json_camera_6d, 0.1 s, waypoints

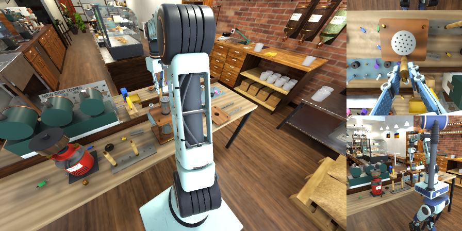R -81 -155 685, 0 70 71, -70 51 -50, 21. Base. Head -32 45. Camera 723, 0 -71 -71
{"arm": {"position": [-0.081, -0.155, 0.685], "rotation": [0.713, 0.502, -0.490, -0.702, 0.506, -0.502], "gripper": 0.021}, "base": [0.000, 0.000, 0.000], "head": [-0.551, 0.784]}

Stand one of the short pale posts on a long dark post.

{"arm": {"position": [-0.081, -0.155, 0.686], "rotation": [0.715, 0.498, -0.491, -0.699, 0.507, -0.504], "gripper": 0.034}, "base": [0.000, 0.000, 0.000], "head": [-0.542, 0.785]}
